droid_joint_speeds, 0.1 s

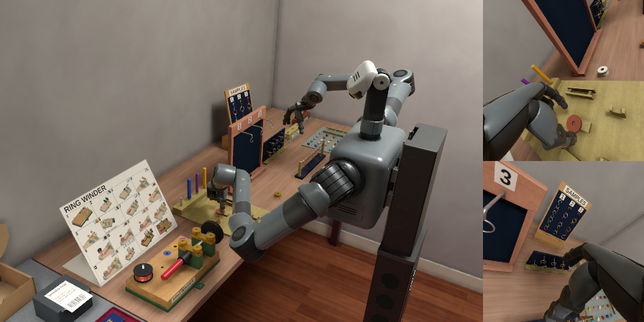R joints 72 117 -85 104 -97 46 -137, 501 -500 215, 1 1 -100, 86 -50 1, 96, tips 17 -11 122, 29 104 124, 6 105 125, -13 40 67. L joints 36 35 -51 104 38 -61 22, 573 15 53, -1 -1 -100, -76 65 0, 30, tips 17 -14 124, 26 -78 125, 6 -44 75, -13 -40 66. Torso joints 655. Base. Camera -242 1338 1069, 42 -78 -47, -87 -50 4

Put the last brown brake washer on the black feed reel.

[0.00, 0.00, 0.00, 0.00, 0.00, 0.01, 0.00, 0.00, 0.000, 0.000, 0.000, 0.000, 0.000, 0.000, 0.000, 0.000, 0.000, 0.000, 0.000, 0.000, -0.05, 0.01, -0.02, -0.02, -0.03, 0.06, -0.02, 0.68, 0.000, 0.000, 0.000, 0.000, 0.000, 0.000, 0.000, 0.000, 0.000, 0.000, 0.000, 0.000, 0.000, 0.000, 0.000, 0.00]
